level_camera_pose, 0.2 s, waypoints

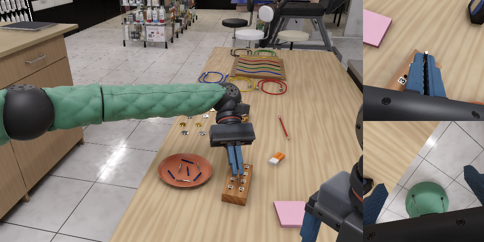R 198 339 222, 0 100 0, 58 0 -81, 110. L 132 471 599, 7 59 -80, -100 0 -9, 4. Camera 547, -1 48 88, 100 2 0
R550585306500600500558500419110 L533618400507559420400500491004

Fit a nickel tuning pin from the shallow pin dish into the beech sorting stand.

L535621398507560420400500491000
